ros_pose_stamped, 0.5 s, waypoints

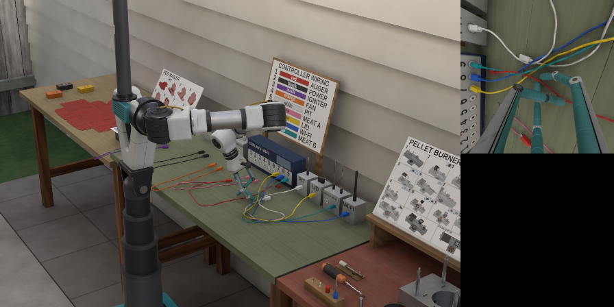R 468 -101 15, 40 -13 -91, -86 28 -42, 41, tips 0 53 154, 12 7 199, -12 7 200. Base. Camera -908 -2318 1330, 46 80 -40, 87 -50 0
pose: {position: {x: 0.4684, y: -0.1007, z: 0.0150}, orientation: {x: -0.574, y: 0.789, z: -0.176, w: 0.127}}
gripper: {position: 0.0406}
thumb: {thumb_x: 0.0000, thumb_y: 0.0532, thumb_z: 0.1545}
index: {index_x: 0.0116, index_y: 0.0068, index_z: 0.1993}
middle: {middle_x: -0.0116, middle_y: 0.0068, middle_z: 0.1995}
base: {forward: 0.0000, left: 0.0000, turn_left: 0.000}

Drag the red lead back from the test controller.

pose: {position: {x: 0.4684, y: -0.1007, z: 0.0142}, orientation: {x: -0.568, y: 0.794, z: -0.176, w: 0.126}}
gripper: {position: 0.0170}
thumb: {thumb_x: 0.0000, thumb_y: 0.0531, thumb_z: 0.1545}
index: {index_x: -0.0044, index_y: -0.0023, index_z: 0.1962}
middle: {middle_x: 0.0036, middle_y: -0.0016, middle_z: 0.1964}
